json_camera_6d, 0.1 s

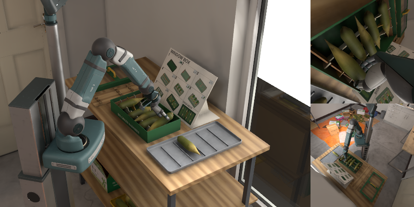R 53 72 2243, 66 72 22, -26 -5 97, 33, tips 14 22 124, 24 71 125, 6 70 125. Base. Camera 2199, 0 -84 -54
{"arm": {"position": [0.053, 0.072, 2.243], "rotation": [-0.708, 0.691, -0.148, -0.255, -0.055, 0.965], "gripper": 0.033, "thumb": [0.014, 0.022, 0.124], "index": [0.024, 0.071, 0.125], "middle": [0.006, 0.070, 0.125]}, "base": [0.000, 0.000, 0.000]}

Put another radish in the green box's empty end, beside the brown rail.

{"arm": {"position": [0.053, 0.072, 2.243], "rotation": [-0.708, 0.691, -0.147, -0.257, -0.058, 0.965], "gripper": 0.038, "thumb": [0.014, 0.019, 0.124], "index": [0.024, 0.075, 0.125], "middle": [0.006, 0.073, 0.125]}, "base": [0.000, 0.000, 0.000]}
